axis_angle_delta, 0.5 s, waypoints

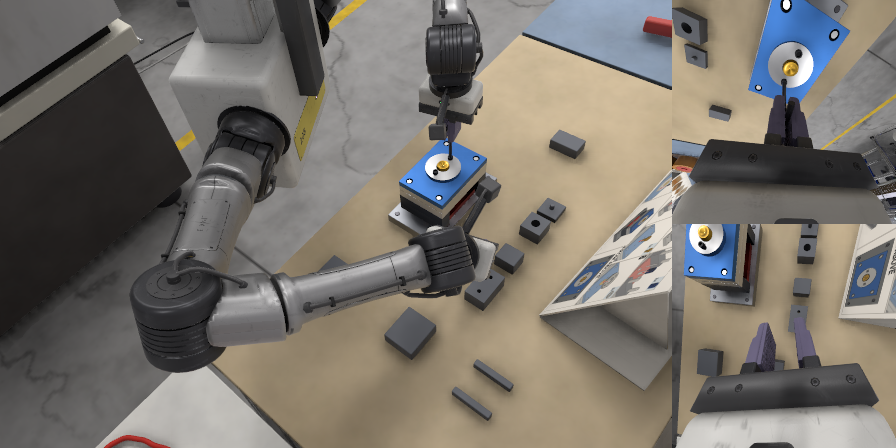R 430 -304 179, 16 63 -76, 97 -24 0, 26. L 373 -61 186, 0 0 -100, -96 27 0, 4. Base. Camera 459 -827 967, -25 55 -80, 96 22 -15

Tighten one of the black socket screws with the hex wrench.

right position: 0.0 0.0 0.0
left position: 0.0 0.0 -0.3; rotation: 0.00 -0.01 -1.00 60.4; gripper: 0.0
base: 0.0 0.0 0.0
